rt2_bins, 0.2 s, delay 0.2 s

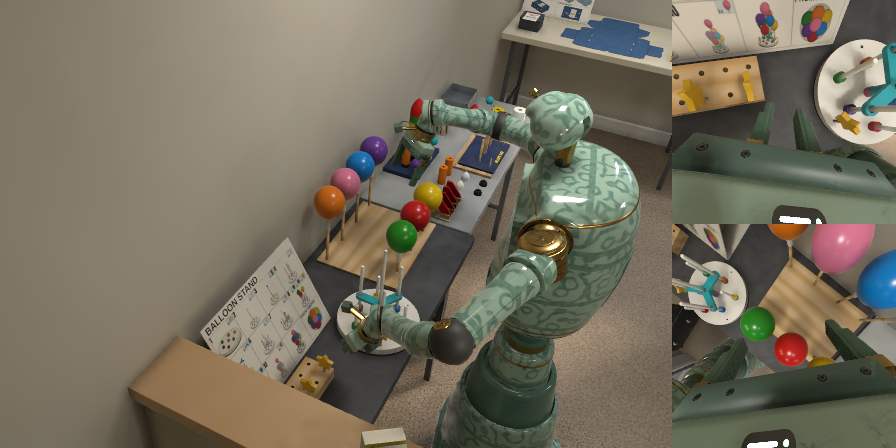R 468 -245 345, 28 24 -93, 66 -75 0, 109. L 456 300 131, 42 -26 -87, -51 -86 1, 28. Base. Camera 161 1460 1497, 23 -75 -62, -95 -32 4

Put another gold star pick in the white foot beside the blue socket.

0 128 128 128 128 128 128 2 135 136 125 129 127 153 189 128 128 128
